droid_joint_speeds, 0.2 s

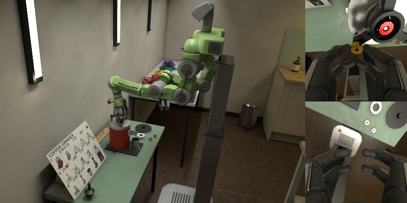R joints -35 -61 73 101 122 146 -138, 259 -71 1019, 0 1 -100, 42 -91 0, 20, tips 19 -18 131, 18 18 130, -18 18 130, -18 -18 130. L joints -10 4 72 17 127 141 -141, 497 120 996, -27 3 -96, -12 -99 0, 24, tips 19 21 146, 18 -19 146, -18 -9 144, -18 8 144. Torso joints 843. Base. Camera -52 1595 1811, 21 -89 -40, -96 -26 7

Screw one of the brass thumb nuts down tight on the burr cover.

[0.00, 0.00, 0.00, 0.00, 0.00, 0.00, 0.00, 0.84, 0.000, 0.000, 0.000, 0.000, 0.000, 0.000, 0.000, 0.000, 0.000, 0.000, 0.000, 0.000, 0.21, -0.17, -0.34, 0.78, 0.33, 0.22, 1.80, 0.80, 0.000, 0.000, 0.000, 0.000, 0.000, 0.000, 0.000, 0.000, 0.000, 0.000, 0.000, 0.000, 0.000, 0.000, 0.000, 0.00]
